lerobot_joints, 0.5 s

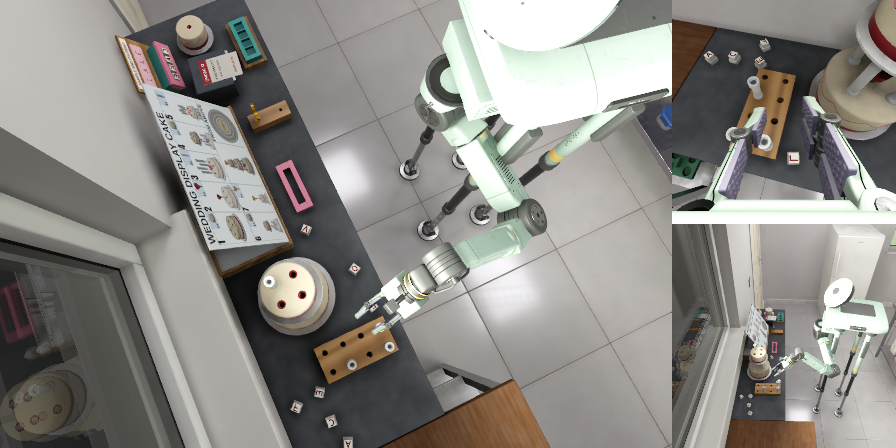R joints -118 68 58 119 108 84 -13, 529 457 167, 65 29 -70, 41 -91 0, 40. Torso joints 620. Base. Camera 610 451 1287, -5 -21 -98, -97 25 0
{"j1.pos": -118.2, "j2.pos": 68.1, "j3.pos": 57.6, "j4.pos": 119.2, "j5.pos": 107.6, "j6.pos": 84.1, "j7.pos": -13.1, "grip.pos": 33, "t1.pos": 620.0, "forward.pos": 0.0, "left.pos": 0.0, "turn_left.pos": 0.0}

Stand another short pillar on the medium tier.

{"j1.pos": -119.9, "j2.pos": 59.4, "j3.pos": 56.5, "j4.pos": 117.8, "j5.pos": 111.8, "j6.pos": 86.3, "j7.pos": -4.6, "grip.pos": 33, "t1.pos": 617.6, "forward.pos": 0.1, "left.pos": -0.1, "turn_left.pos": 0.0}
